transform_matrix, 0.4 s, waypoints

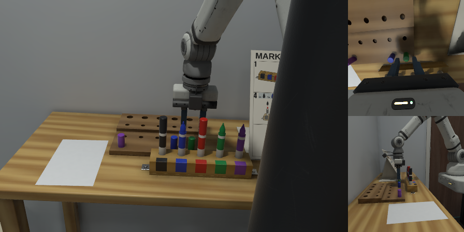R 560 121 73, -1 0 -100, -6 -100 0, 34. Base. Camera -177 219 463, 90 -6 -43, -4 -100 4
matrix: 0.998 -0.060 -0.007 0.560 -0.060 -0.998 -0.001 0.121 -0.007 0.001 -1.000 0.073; gripper: 0.034
base: 0.000 0.000 0.000

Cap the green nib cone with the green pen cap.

matrix: 0.998 -0.060 -0.007 0.559 -0.060 -0.998 -0.001 0.121 -0.007 0.001 -1.000 0.035
